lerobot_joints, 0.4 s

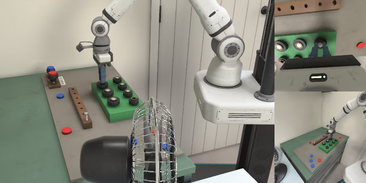R joints -4 31 105 0 44 -17, 583 41 95, 1 1 -100, 37 -93 0, 16. Torso joints 463. Camera 423 1285 658, 1 -89 -45, -100 -1 1
{"j1.pos": -4.4, "j2.pos": 30.8, "j3.pos": 105.0, "j4.pos": 0.4, "j5.pos": 43.7, "j6.pos": -17.4, "grip.pos": 14, "t1.pos": 463.3}

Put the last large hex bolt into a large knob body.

{"j1.pos": -4.4, "j2.pos": 31.2, "j3.pos": 105.2, "j4.pos": 0.4, "j5.pos": 43.0, "j6.pos": -17.4, "grip.pos": 6, "t1.pos": 463.3}
